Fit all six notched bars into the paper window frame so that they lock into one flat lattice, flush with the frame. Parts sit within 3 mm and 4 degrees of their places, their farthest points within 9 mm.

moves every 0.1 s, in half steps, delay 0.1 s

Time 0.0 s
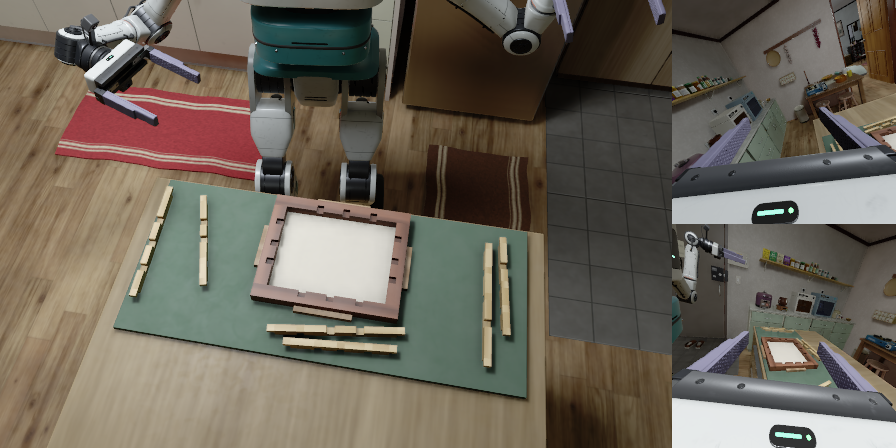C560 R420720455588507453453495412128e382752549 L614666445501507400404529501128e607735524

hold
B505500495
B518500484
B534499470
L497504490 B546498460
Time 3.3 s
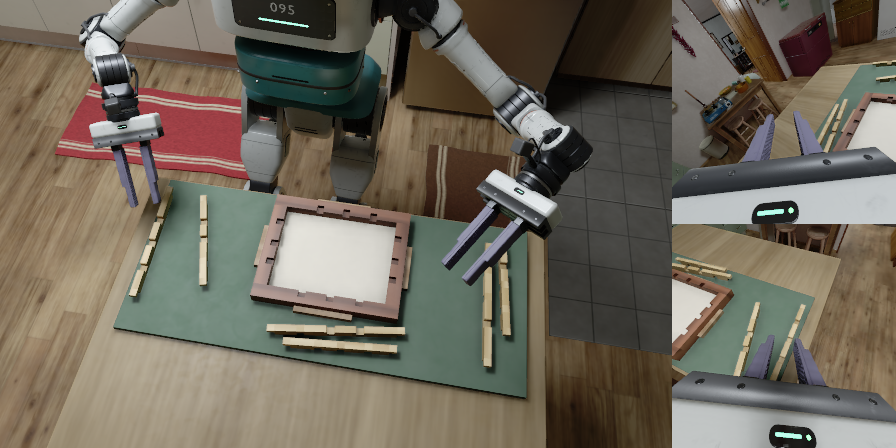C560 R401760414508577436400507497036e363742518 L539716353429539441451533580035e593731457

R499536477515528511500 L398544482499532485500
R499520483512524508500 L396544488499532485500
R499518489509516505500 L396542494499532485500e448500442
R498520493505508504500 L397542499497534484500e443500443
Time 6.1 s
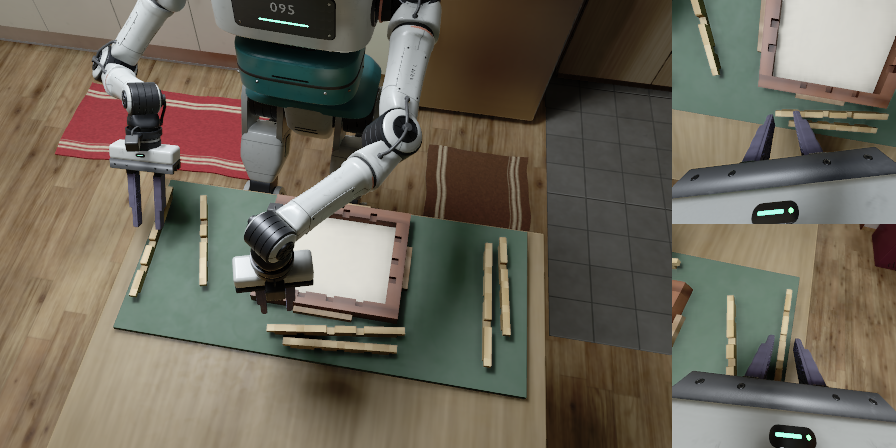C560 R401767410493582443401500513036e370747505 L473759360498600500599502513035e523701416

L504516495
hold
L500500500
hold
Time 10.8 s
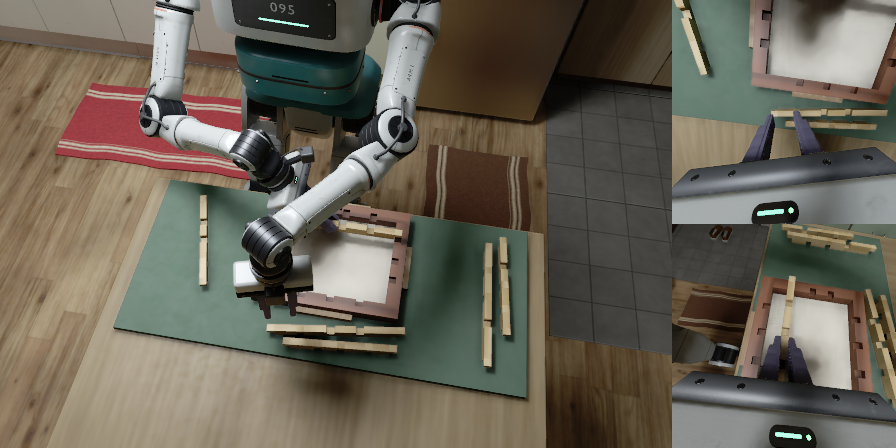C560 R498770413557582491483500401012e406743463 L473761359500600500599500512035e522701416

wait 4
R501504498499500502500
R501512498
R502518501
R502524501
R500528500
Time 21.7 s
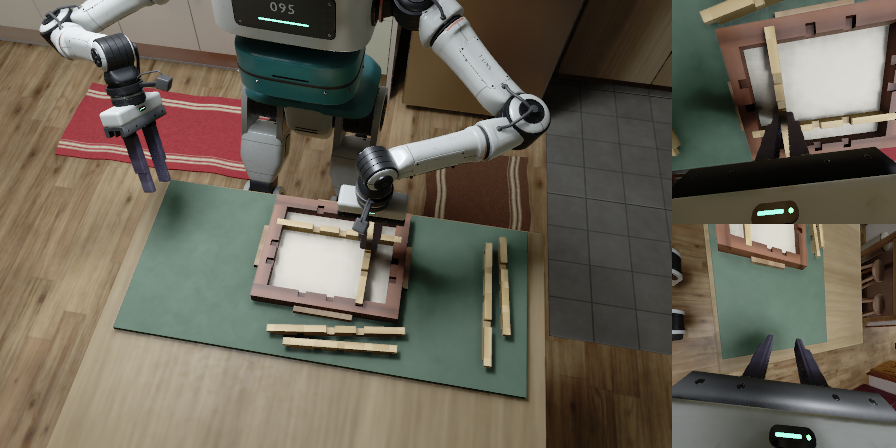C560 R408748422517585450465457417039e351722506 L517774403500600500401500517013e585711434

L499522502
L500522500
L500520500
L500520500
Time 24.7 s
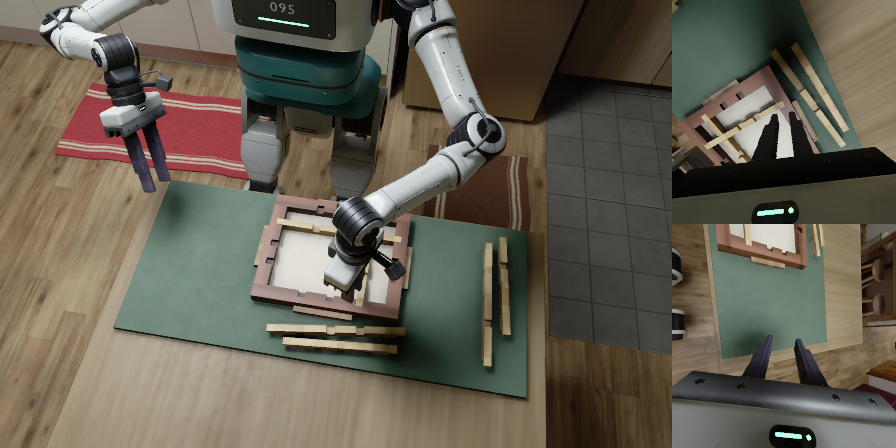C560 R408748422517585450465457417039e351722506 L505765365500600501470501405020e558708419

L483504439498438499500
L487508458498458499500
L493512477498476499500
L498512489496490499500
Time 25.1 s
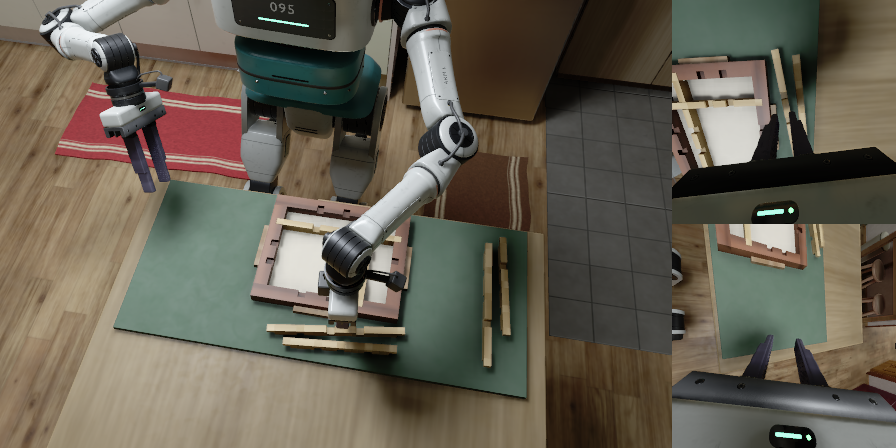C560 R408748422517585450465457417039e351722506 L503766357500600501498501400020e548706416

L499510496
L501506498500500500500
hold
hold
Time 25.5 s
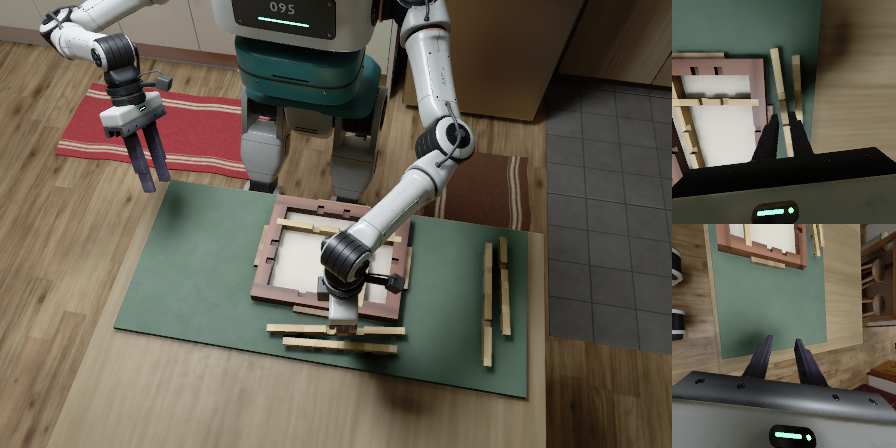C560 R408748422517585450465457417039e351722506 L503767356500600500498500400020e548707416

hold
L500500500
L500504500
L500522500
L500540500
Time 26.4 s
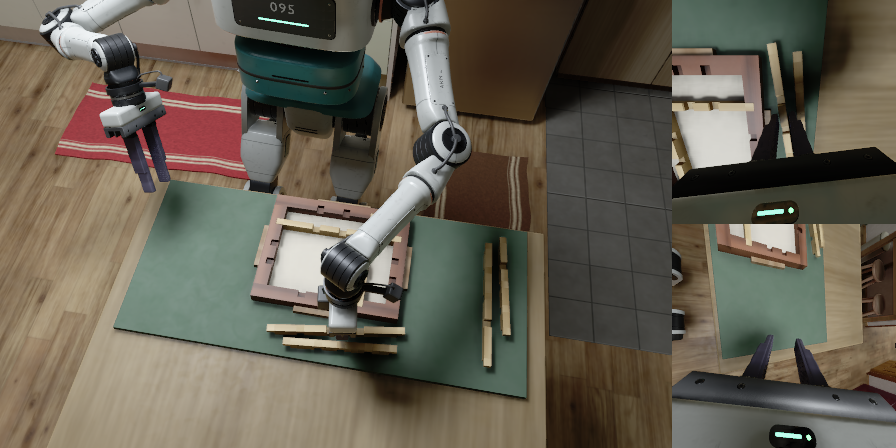C560 R408748422517585450465457417039e351722506 L503777357500600500498500400013e547711418

L500504500
hold
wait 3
L500492500
L500476500
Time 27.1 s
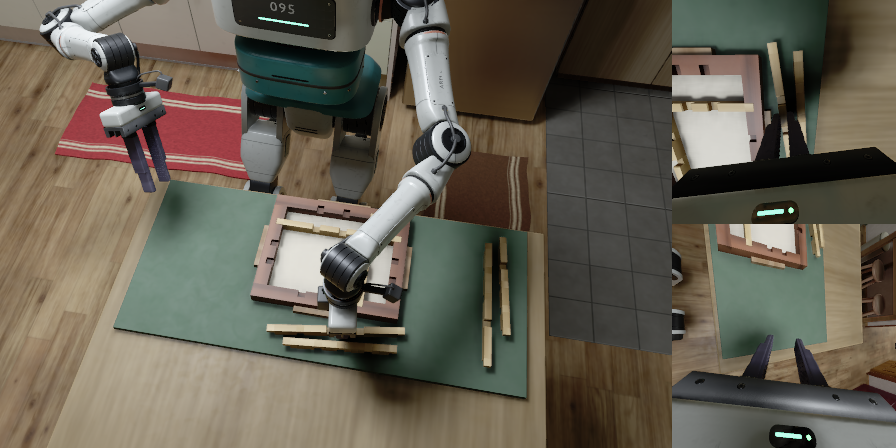C560 R408748422517585450465458417039e351722506 L503776356500600500498500400013e547711417

L500454500
L499440502500502500500
L500444506500512500500
L498460512500526500500
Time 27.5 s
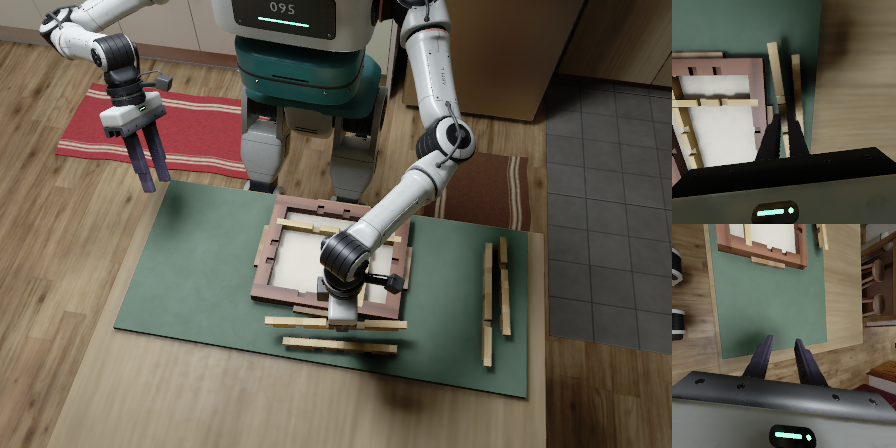C560 R408748422517585450465457417039e351722506 L503764357500600499491499400013e549706417

L495474520502544501500
L495486528502560501500
L495494534500574500500
L493500538500582500500
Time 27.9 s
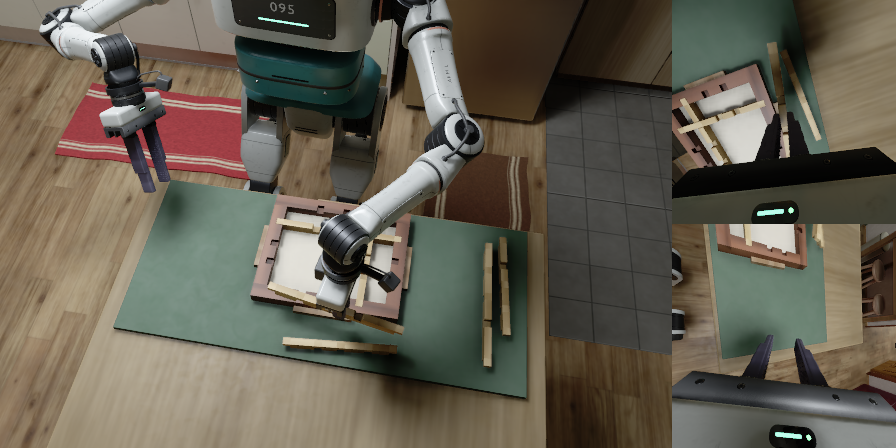C560 R408748422517585450465457417039e351722506 L502762364500600499446500416013e553705417

L493502540500586500500
L493500540502586501500
L493500540502586501500
L493500540502588501500
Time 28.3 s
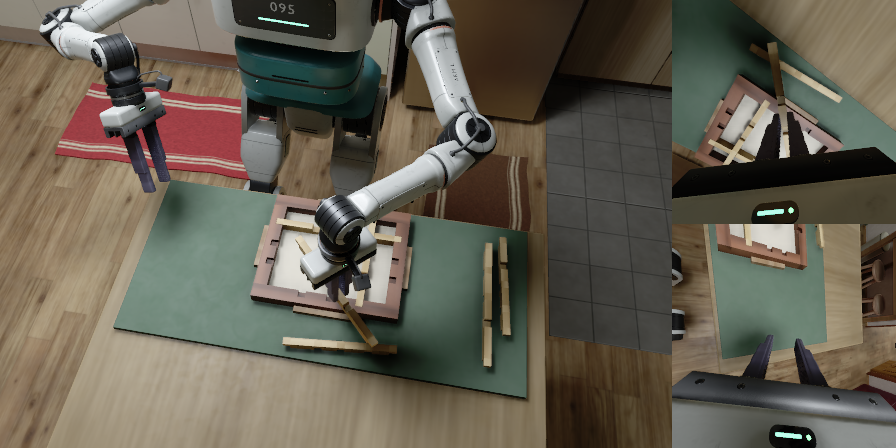C560 R408748422517585450465457417039e351722506 L500762373500600500406500467013e558706418

L493500538500588500500
L493500538500586500500
L493500540502586501500
L493500540502586501500
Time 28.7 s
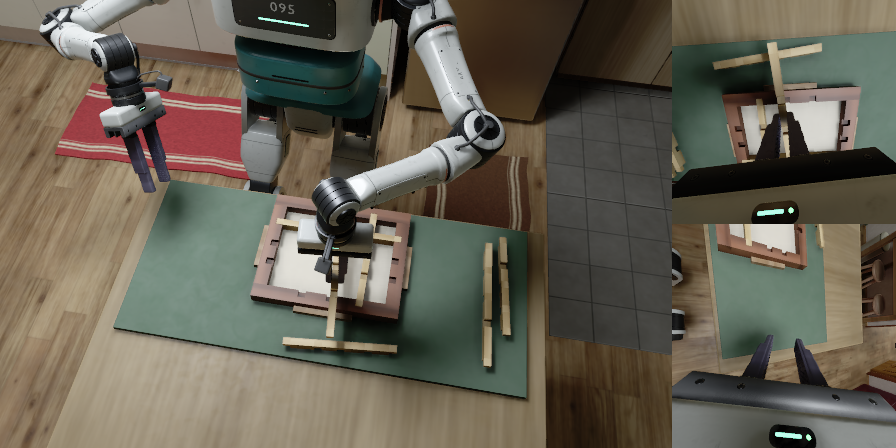C560 R408748422517585450465457417039e351722506 L499762380500600500403500524013e562705420

L493500540500586500500
L493500540500586500500
L493500538502586501500
L493500538502588501500
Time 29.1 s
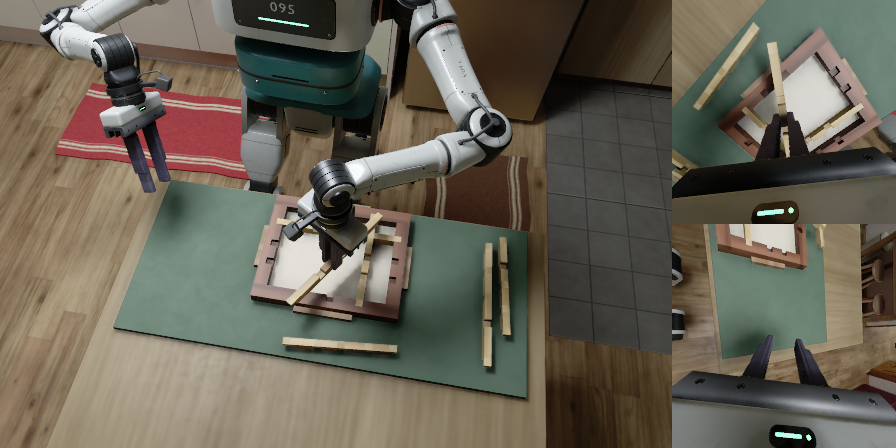C560 R408748422517585450465457417039e351722506 L497762389500600500438500578013e565705420

L493500540500588500500
L492500537500584500500
L494504532502574501500
L495508526502560501500
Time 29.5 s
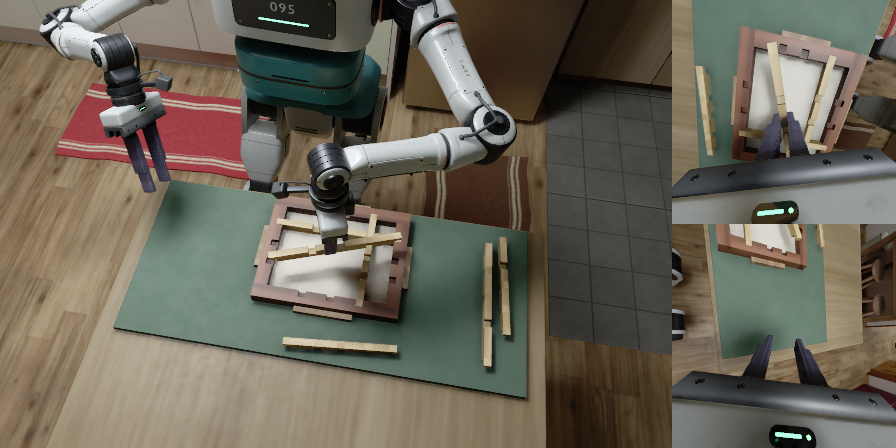C560 R408748422517585450465457417039e351722506 L496762397500600500501500600013e566704421

L497514520500540500500
L498520512500522500500
L499524504500510500500
L500526500
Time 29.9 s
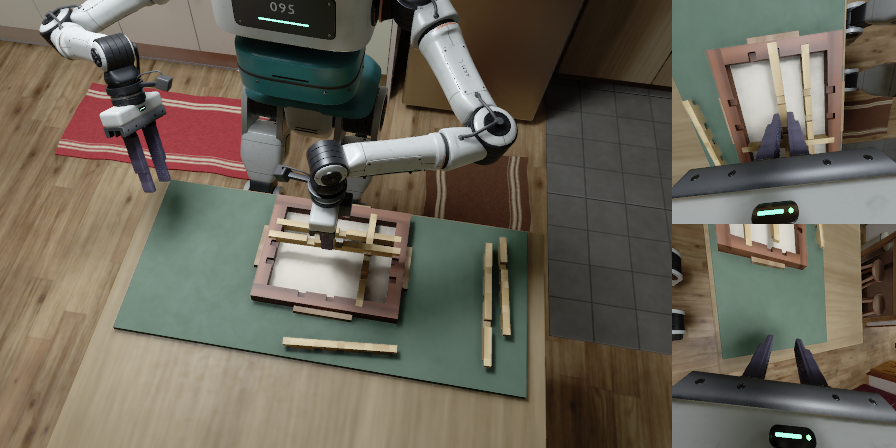C560 R408748422517585450465457417039e351722506 L495766400500600500516500599013e567706422

L500518500
L500508500
L500502500
hold
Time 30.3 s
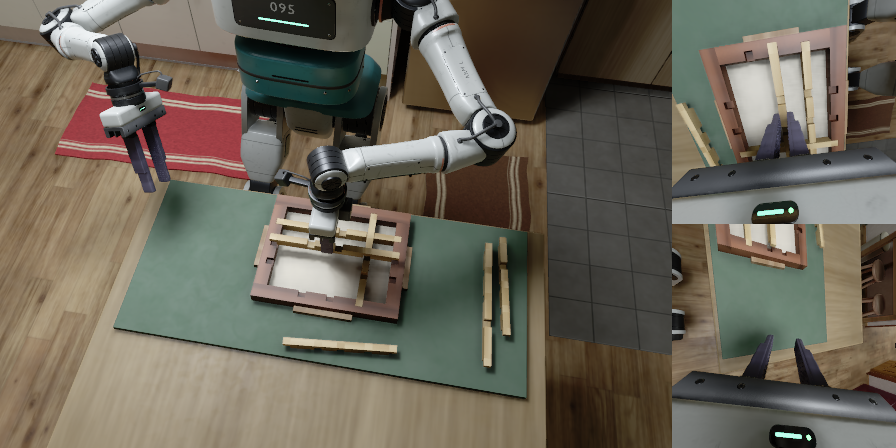C560 R408748422517585450465457417039e351722506 L495769400500600500516500599013e567707422

hold
L500504500
L500508500
L500514500
L500516500
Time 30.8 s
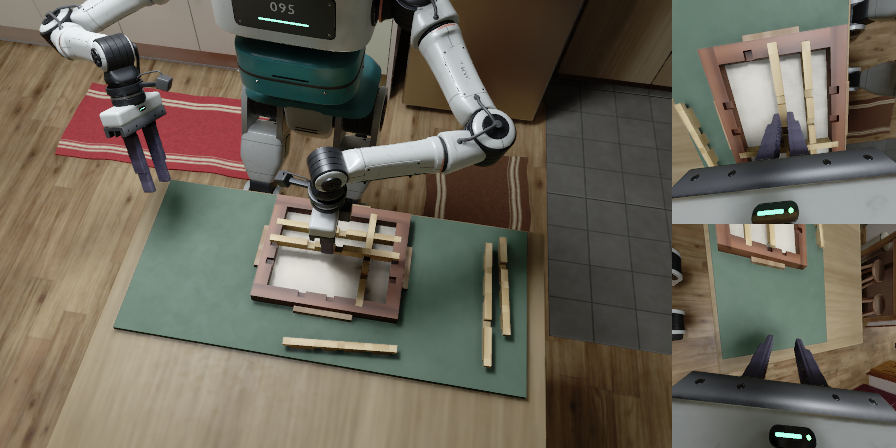C560 R408748422517585450465457417039e351722506 L495771400500600500516500599013e567708422

L500518500
L500518500
L500520500
L500520500
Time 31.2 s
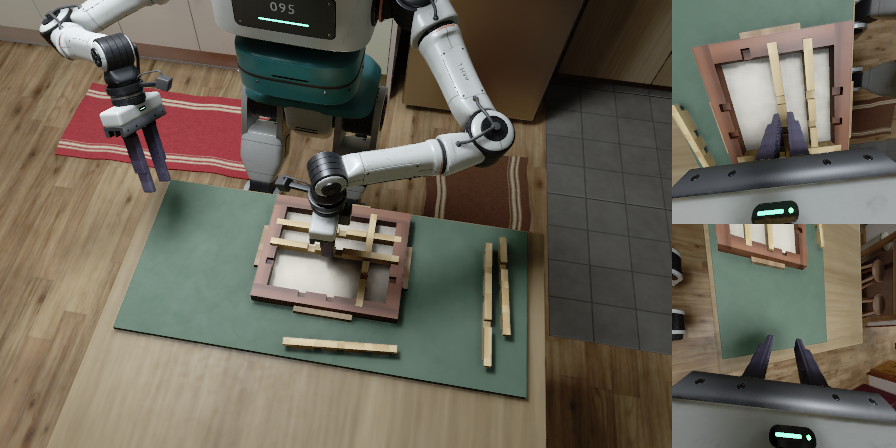C560 R408748422517585450465457417039e351722506 L495774400500600500516500599013e567709422

L500520500
L500520500
hold
hold
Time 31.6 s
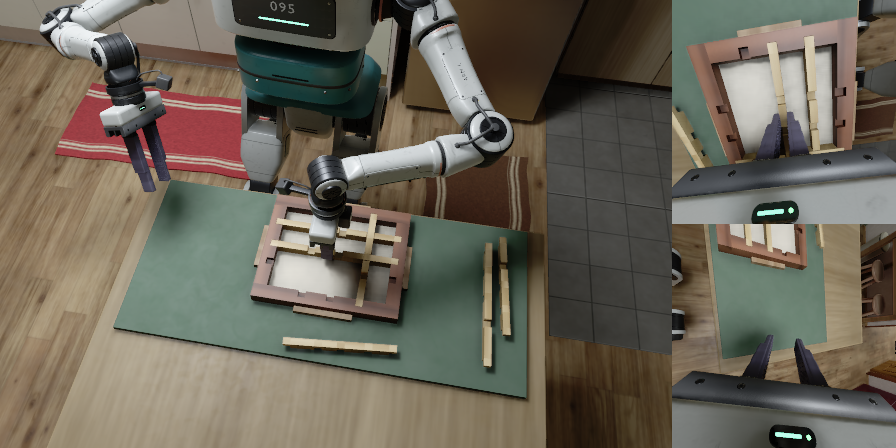C560 R408748422517585449465457417039e351722506 L495775400500600500516500599013e567710423

L502520501
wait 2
L500510500
L500502500500500500519
L500500500
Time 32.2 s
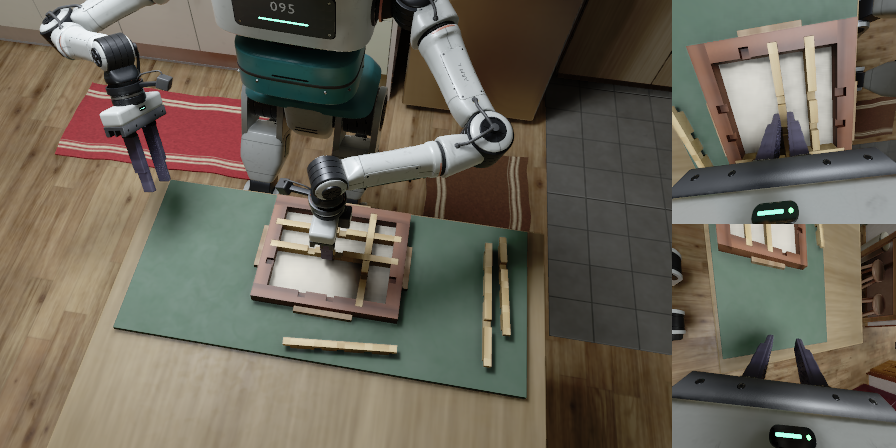C560 R408748422517585450465457417039e351722506 L495775400500600500516500599013e567710423

hold
hold
hold
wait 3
L500486500
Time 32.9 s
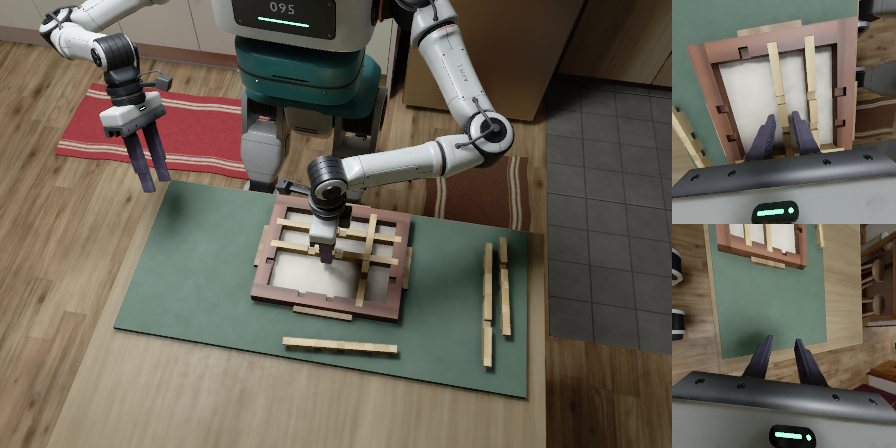C560 R408748422517585450465457417039e351722506 L495775400500600500516500599032e567710423

L500470500
L500456500
L503450499501498498492
L514464496500492500500
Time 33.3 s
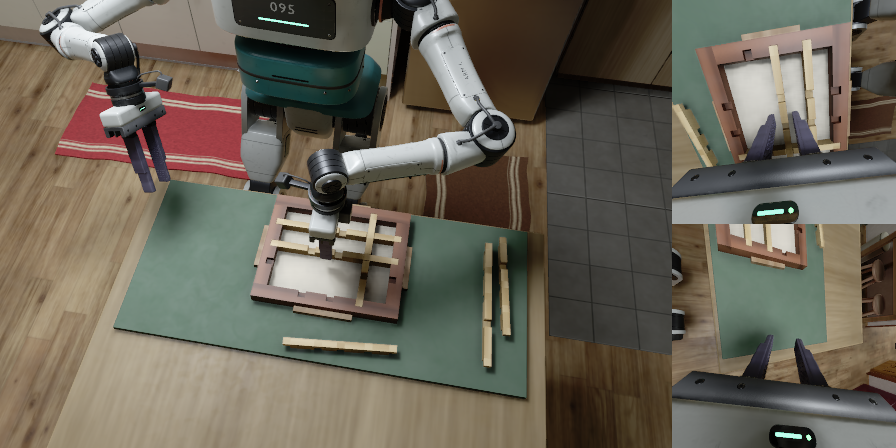C560 R408748422517585450465457417039e351722506 L495768400500600500516500599032e567706422

L528484493500486500500
L548496489502476501500
L565498484502468501500
L579500480500460500500
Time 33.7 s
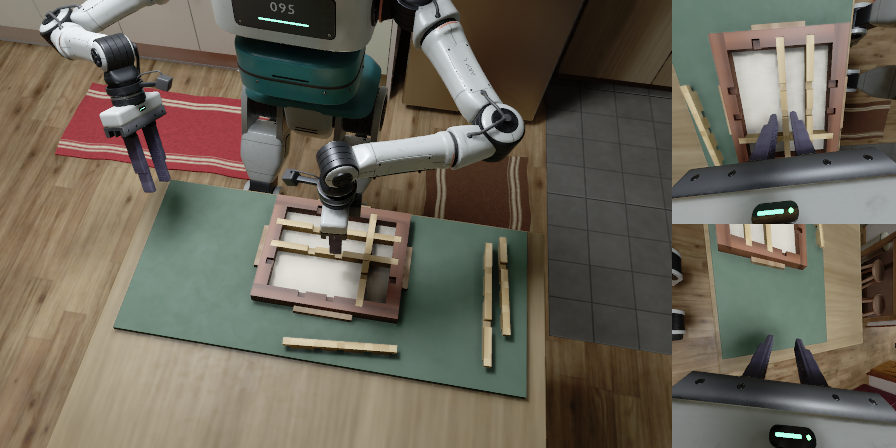C560 R408748422517585450465457417039e351722506 L503764397499600500502500600024e575705425

L587502479501454498500
L592500476501452498500
L593500475500452500500
L592500476500452500500
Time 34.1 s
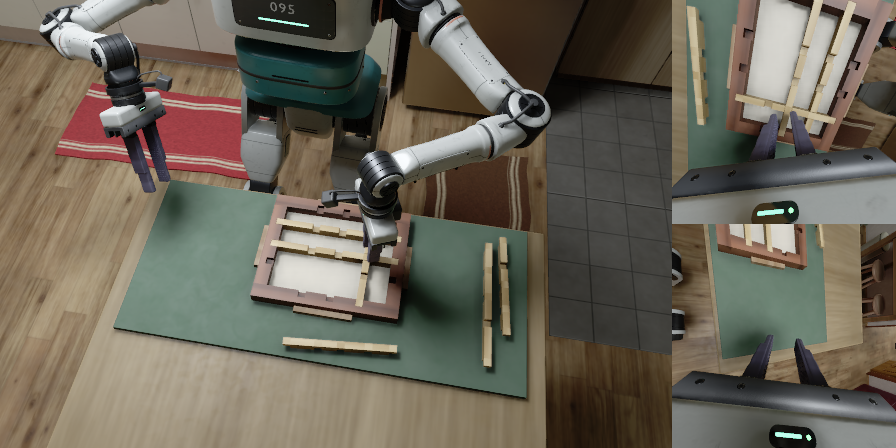C560 R408748422517585450465457417039e351722506 L522764392500600500468500595024e587703433

L592500476501452498500
L591500476501454498500
L591500476498454499500
L592500476498452499500
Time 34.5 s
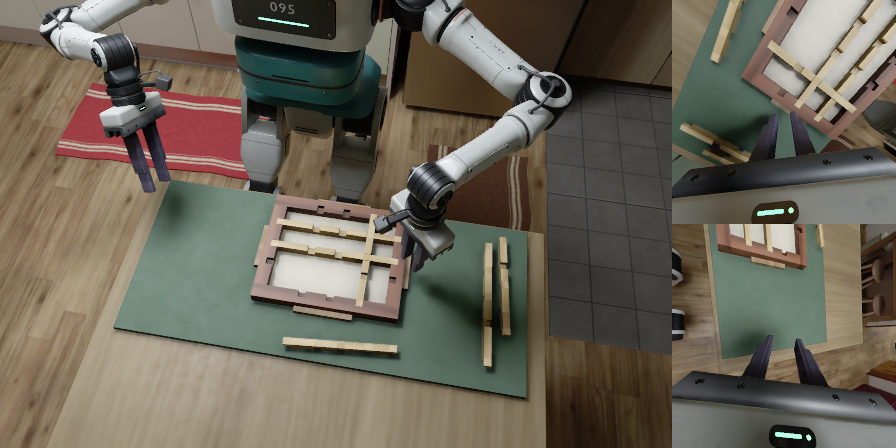C560 R408748422517585450465457417039e351722506 L542764387500600501437499577024e596700442

L592500478500452500500
L591500476500452500500
L591500476501452498500
L592500476501454498500
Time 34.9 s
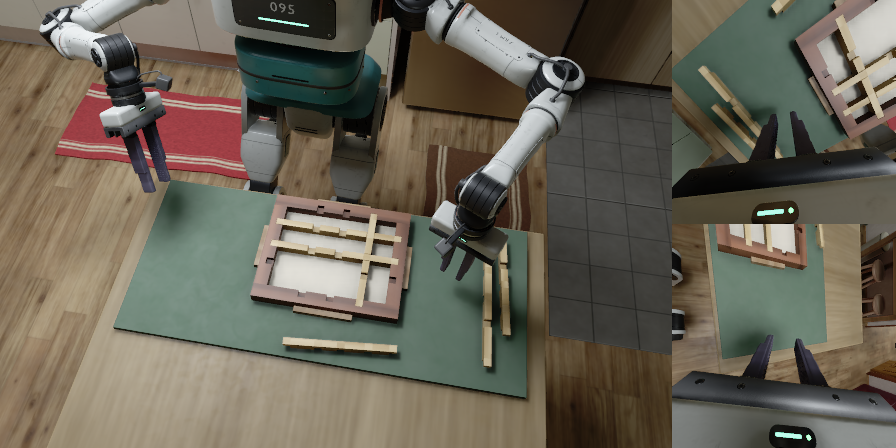C560 R408748422517585450465457417039e351722506 L563764382499600500413499549024e601698447

L590502478499454497500
L579504480498460499500
L563508483500468500500
L542512489500478500500
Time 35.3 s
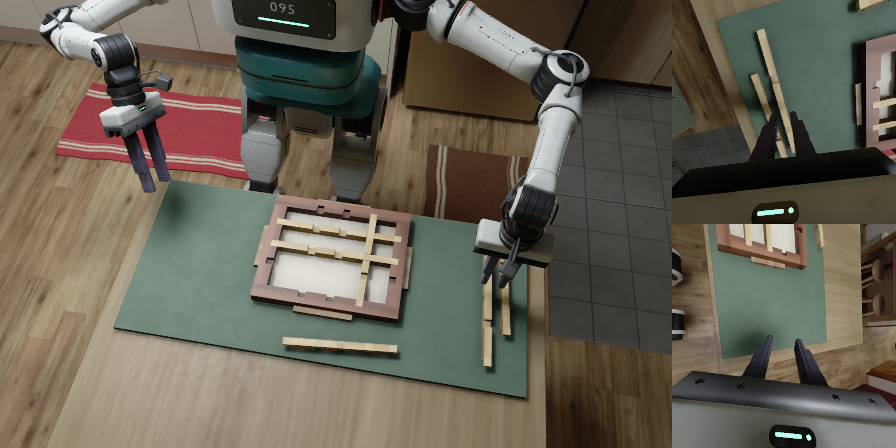C560 R408748422517585450465457417039e351722506 L583765377499600501401499516024e602698449

L523516493499488497500
L511514498
L503510499
L500506500500500500500
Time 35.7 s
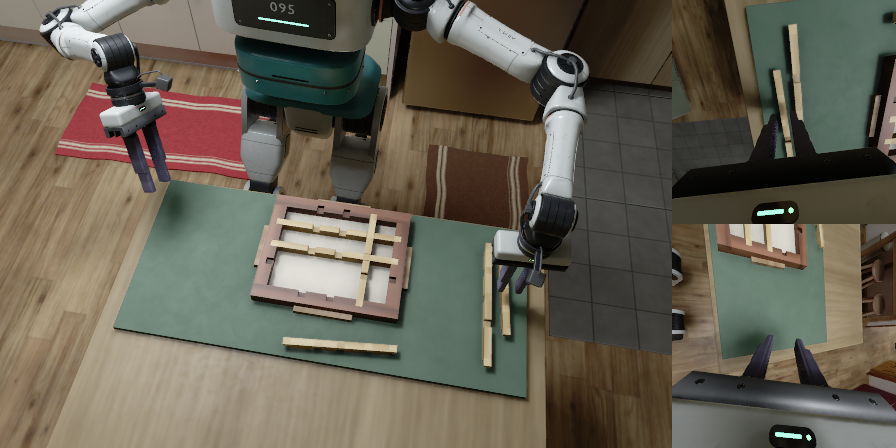C560 R408748422517585450465457417039e351722506 L586768376500600500401500511024e602698449

hold
L500500500
hold
L500504500
L500522500
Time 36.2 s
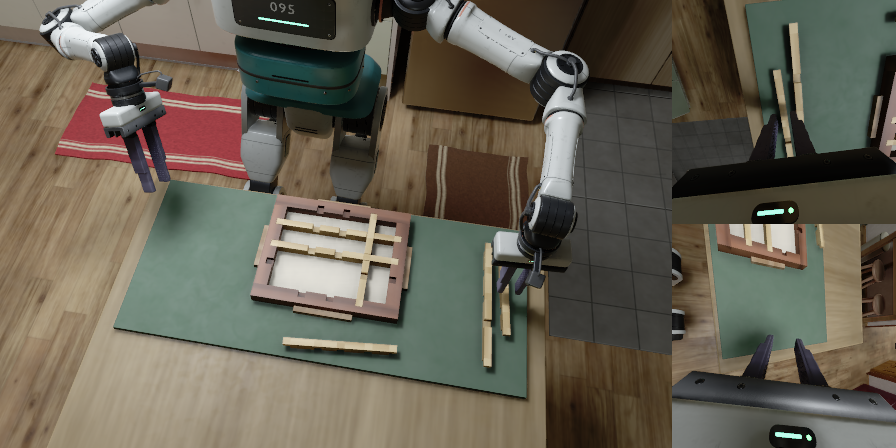C560 R408748422517585450465457417039e351722506 L586769376500600500401500511024e602699449

L500540500e499500497
L501542498e498504499
L501534498500500500476
L500524500
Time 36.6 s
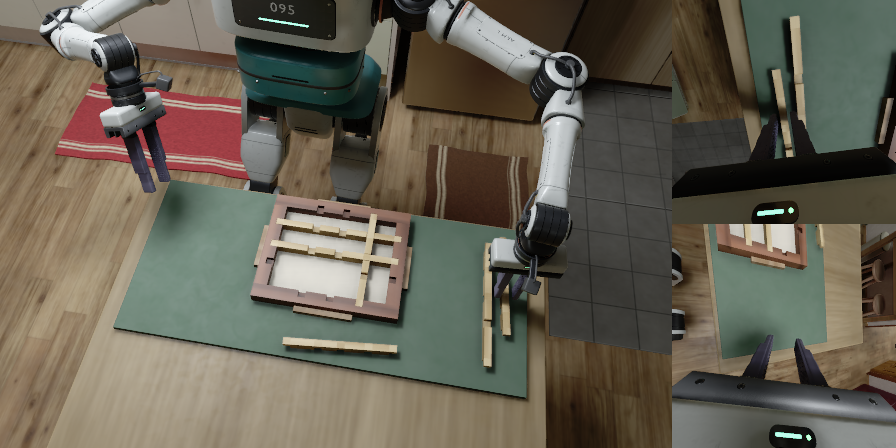C560 R408748422517585450465457417039e351723506 L586776376500600500401500511024e601700448

L500512500
hold
hold
hold
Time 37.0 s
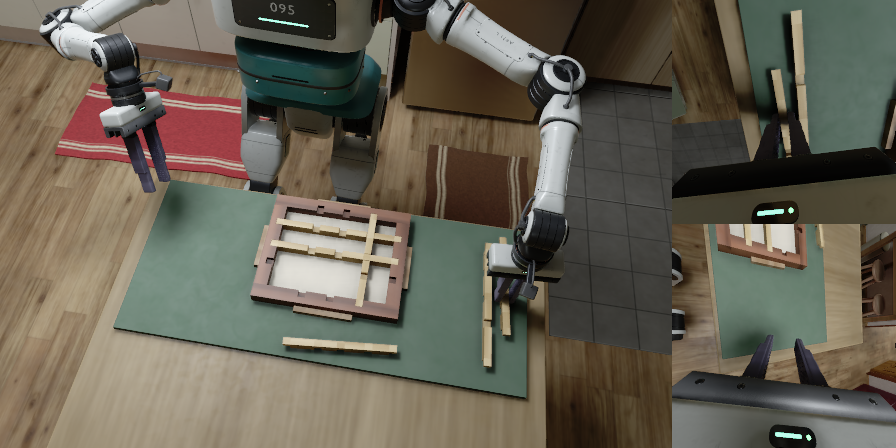C560 R408748422517585450465457417039e351723506 L586779376500600500401500511013e601700448

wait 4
L501500503
hold
hold
hold
L500486500
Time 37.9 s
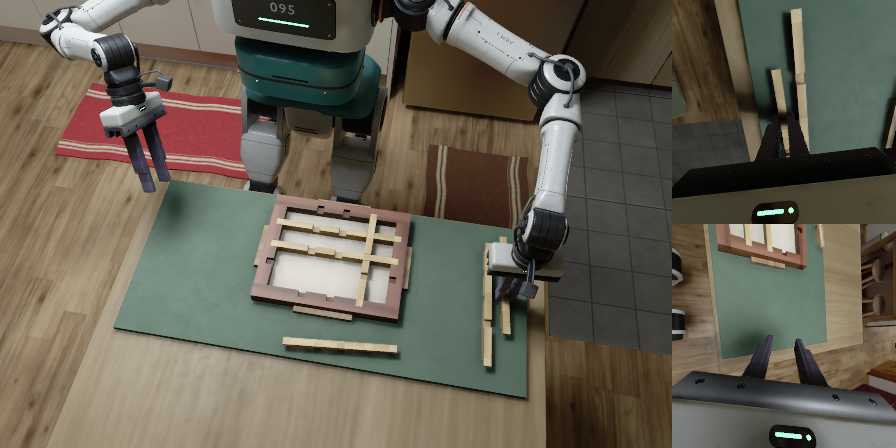C560 R408748422517585450465457417039e351723506 L586779376500600500401500511013e602700449

L500472500
L500454500
L498442499500502500500
L489446502500512500500
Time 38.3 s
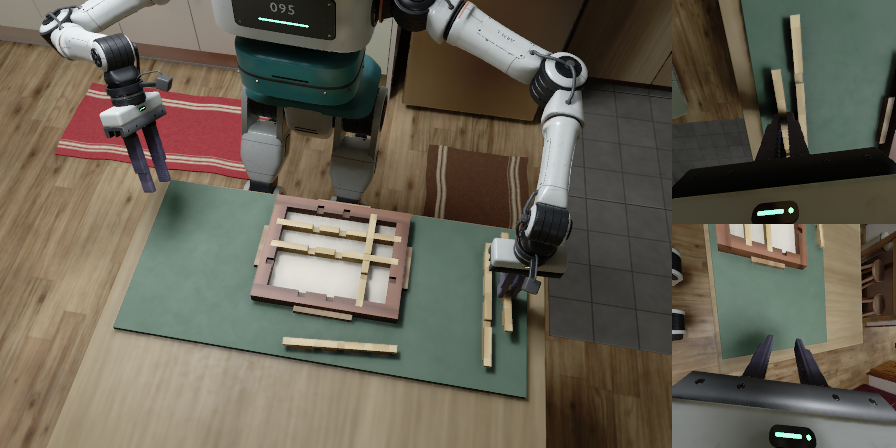C560 R408748422517585450465457417039e351723506 L586771376500600500401500511013e602698449

L476458509500526500500
L459474514500542500500
L446486517500558500500
L433496522500572500500
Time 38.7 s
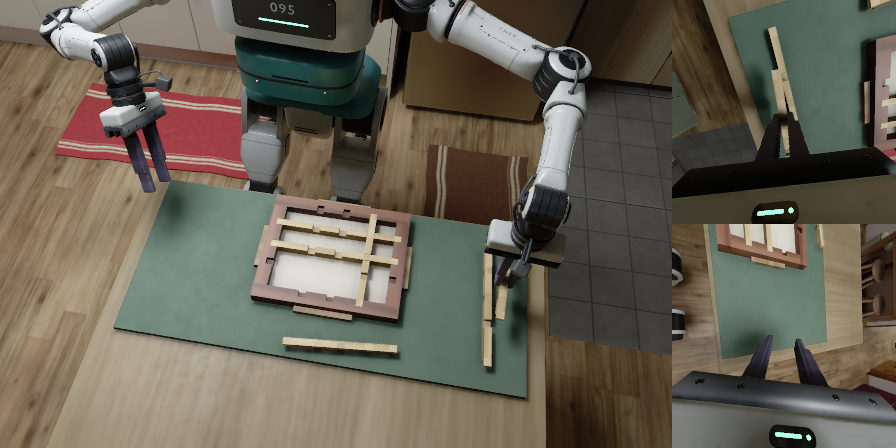C560 R408748422517585450465457417039e351723506 L579763378500600500406500535013e603697450

L427500524502580501500
L423500527502584501500
L423500527502584501500
L423500527501584503500
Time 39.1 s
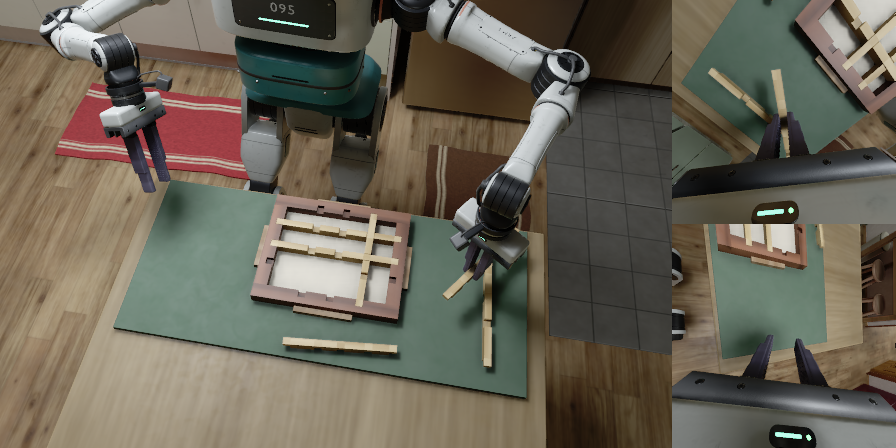C560 R408748422517585450465457417039e351723506 L561763384501600500450501587013e601698448

L424502525501584503500
L422502524500584500500e482504477
L422500524500584500500e481498475
L424498525500584500500e476502471
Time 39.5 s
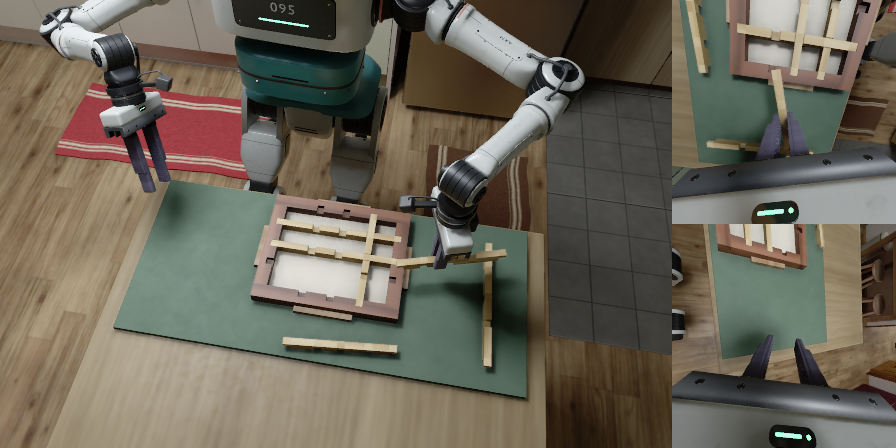C560 R408748422517585450465457417039e351722506 L546763389500600500504500600013e598698443

L424500525502584501500
L424500525502584501500
L424500525500584500500
L421500526500584500500
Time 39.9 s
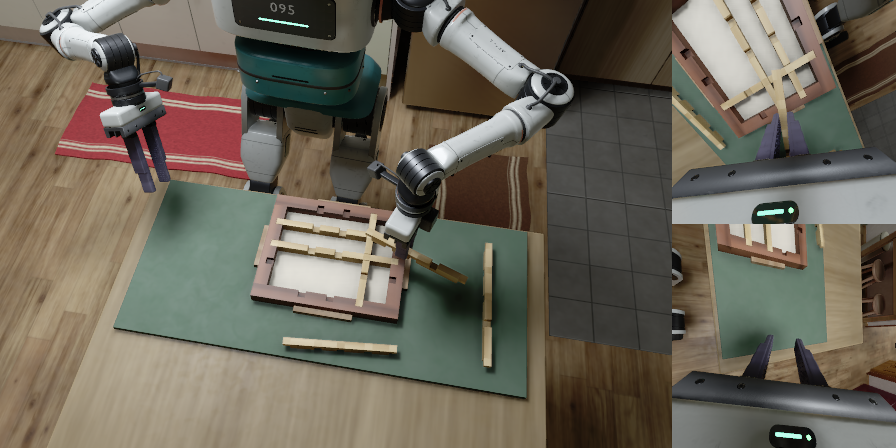C560 R408748422517585450465457417039e351723506 L530763395500600500563500577013e591701436

L421500526500582500500
L424500525502582501500
L427500524501582503500
L433504522499572502500
